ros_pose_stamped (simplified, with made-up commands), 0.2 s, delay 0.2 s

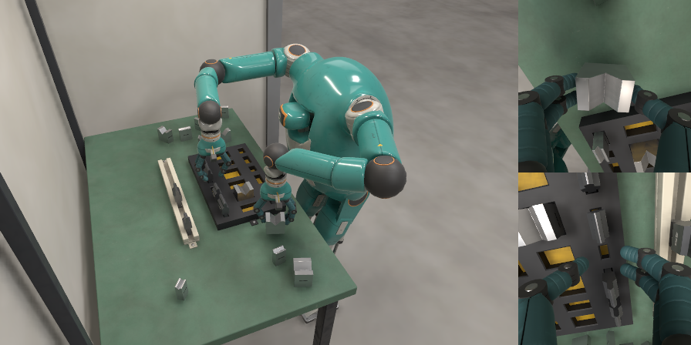R 457 32 107, 4 0 -100, 99 -14 4, 36, tips 0 -27 145, 12 26 147, -12 26 147. L 334 271 75, 0 1 -100, 94 -34 0, 51, tips 0 34 145, 12 -34 146, -12 -34 147. Base. Camera 689 1041 926, -29 -73 -62, -93 37 -1
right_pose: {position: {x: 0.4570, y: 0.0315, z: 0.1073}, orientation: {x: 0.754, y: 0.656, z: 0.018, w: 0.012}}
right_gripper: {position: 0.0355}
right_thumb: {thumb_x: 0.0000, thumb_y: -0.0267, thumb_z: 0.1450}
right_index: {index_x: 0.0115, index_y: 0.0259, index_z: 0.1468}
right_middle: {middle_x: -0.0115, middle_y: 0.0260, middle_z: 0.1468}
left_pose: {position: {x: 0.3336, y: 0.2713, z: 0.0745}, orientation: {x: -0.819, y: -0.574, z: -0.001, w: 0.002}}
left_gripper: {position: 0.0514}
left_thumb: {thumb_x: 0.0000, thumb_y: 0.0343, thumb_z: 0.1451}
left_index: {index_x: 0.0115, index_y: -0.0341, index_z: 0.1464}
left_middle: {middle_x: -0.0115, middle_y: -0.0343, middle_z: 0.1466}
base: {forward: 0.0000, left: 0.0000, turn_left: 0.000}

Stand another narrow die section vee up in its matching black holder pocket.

right_pose: {position: {x: 0.4579, y: -0.0534, z: 0.1164}, orientation: {x: 0.842, y: 0.539, z: 0.012, w: 0.012}}
right_gripper: {position: 0.0356}
right_thumb: {thumb_x: 0.0000, thumb_y: -0.0268, thumb_z: 0.1450}
right_index: {index_x: 0.0115, index_y: 0.0265, index_z: 0.1467}
right_middle: {middle_x: -0.0115, middle_y: 0.0266, middle_z: 0.1468}
left_pose: {position: {x: 0.3392, y: 0.1934, z: 0.1264}, orientation: {x: -0.801, y: -0.598, z: -0.002, w: 0.001}}
left_gripper: {position: 0.0369}
left_thumb: {thumb_x: 0.0000, thumb_y: 0.0001, thumb_z: 0.1326}
left_index: {index_x: 0.0115, index_y: -0.0067, index_z: 0.1389}
left_middle: {middle_x: -0.0115, middle_y: -0.0062, middle_z: 0.1386}
base: {forward: -0.0001, left: 0.0000, turn_left: 0.000}
